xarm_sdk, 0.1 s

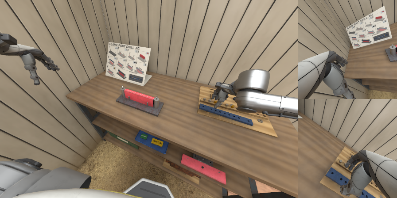R 608 -253 113, 0 4 -100, 98 -18 -1, 56, tips 13 15 134, 26 87 135, 7 87 135, -11 44 71. L 415 561 284, 0 0 -100, -94 -35 0, 104, tips 9 10 133, 25 -112 135, 6 -113 135, -11 -113 131. Base. Camera 134 21 515, 70 17 -69, 24 -97 0
right.set_servo_cartesian([608.4, -253.5, 112.7, -179.6, -2.5, 79.5])
right.set_gripper_position(462)
right.move_thumb(12.7, 14.6, 134.1)
right.move_index(25.7, 87.4, 135.3)
right.move_middle(7.2, 86.8, 135.4)
right.move_ring(-10.7, 43.8, 71.0)
left.set_servo_cartesian([414.8, 561.4, 283.7, -179.9, -0.1, -69.7])
left.set_gripper_position(850)
left.move_thumb(8.8, 9.9, 133.1)
left.move_index(24.9, -112.5, 134.8)
left.move_middle(6.5, -112.6, 135.3)
left.move_ring(-11.4, -113.3, 131.3)
base.move(0.0, 0.0, 0.0)

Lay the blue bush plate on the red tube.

right.set_servo_cartesian([610.1, -307.3, 96.0, -179.7, -2.7, 79.4])
right.set_gripper_position(464)
right.move_thumb(13.1, 14.5, 134.1)
right.move_index(25.6, 87.3, 135.3)
right.move_middle(7.1, 86.9, 135.4)
right.move_ring(-11.2, 43.8, 70.7)
left.set_servo_cartesian([414.6, 560.9, 284.0, -179.9, 0.0, -69.7])
base.move(0.0, 0.2, 0.0)
